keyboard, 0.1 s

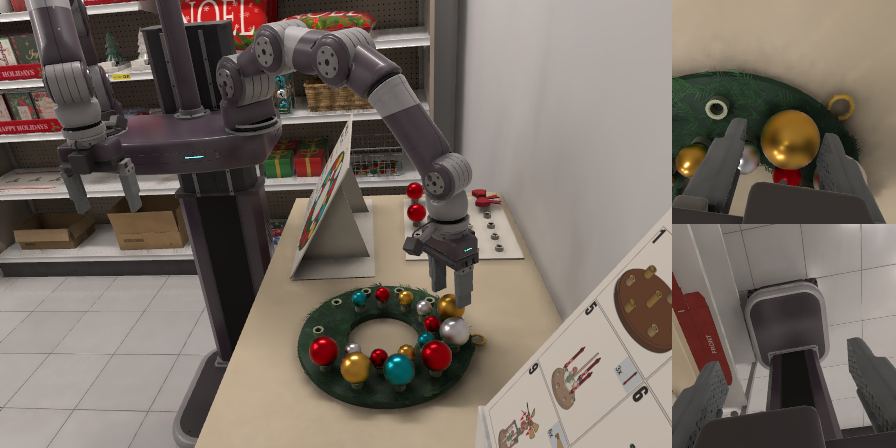R -458 355 830, 0 100 0, -100 0 9, 94. L 165 535 730, 5 100 -5, 47 -6 -88, 57. Base. Camera 616, -4 46 89, 100 8 0

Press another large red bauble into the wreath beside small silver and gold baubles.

L> r10 w19
